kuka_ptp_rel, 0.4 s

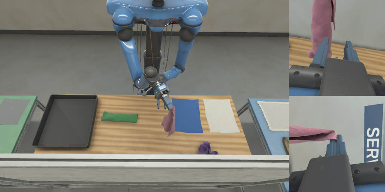R joints -26 34 122 4 -82 -92, 623 61 538, 84 48 -26, 23 13 97, 2. L joints -39 -10 129 -52 -53 44, 509 44 330, 99 0 -13, 0 -100 0, 36. Torso joints 786. Base. Camera 1026 -81 1278, -54 0 -84, -1 100 1

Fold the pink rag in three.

R: PTP_REL {A1 -0.07, A2 0.00, A3 0.08, A4 -0.08, A5 -0.06, A6 0.01}
R: GRIP(0.0)
L: PTP_REL {A1 4.52, A2 4.43, A3 -2.57, A4 5.68, A5 1.49, A6 -5.18}
L: GRIP(24.3)
